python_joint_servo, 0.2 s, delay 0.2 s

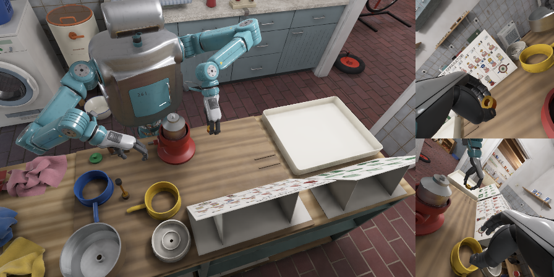R joints 72 54 -33 114 90 -80 -4, 497 -201 1055, 10 14 -99, 57 81 17, 58, tips 15 11 124, 24 83 125, 6 84 126. L joints 133 39 -109 120 77 -67 75, 505 116 1033, 1 0 -100, -98 18 0, 25, tips 15 -26 124, 24 -66 125, 6 -67 125. Torso joints 238. Base. Camera 1018 -246 1767, -51 35 -79, 52 85 4
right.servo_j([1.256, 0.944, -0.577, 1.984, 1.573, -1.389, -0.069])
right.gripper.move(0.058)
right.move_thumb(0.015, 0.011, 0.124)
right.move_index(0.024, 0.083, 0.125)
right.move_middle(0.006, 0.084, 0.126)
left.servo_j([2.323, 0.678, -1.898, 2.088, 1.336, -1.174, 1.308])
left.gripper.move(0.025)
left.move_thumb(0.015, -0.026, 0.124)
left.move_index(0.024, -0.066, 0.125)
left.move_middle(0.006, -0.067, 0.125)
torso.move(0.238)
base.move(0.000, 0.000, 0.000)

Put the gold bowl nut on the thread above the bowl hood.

right.servo_j([1.259, 0.944, -0.576, 1.985, 1.574, -1.391, -0.067])
right.gripper.move(0.059)
right.move_thumb(0.015, 0.010, 0.124)
left.servo_j([2.431, 0.577, -1.754, 2.181, 1.521, -1.197, 1.305])
left.gripper.move(0.010)
left.move_thumb(0.016, -0.041, 0.120)
left.move_index(0.023, -0.059, 0.123)
left.move_middle(0.006, -0.060, 0.122)
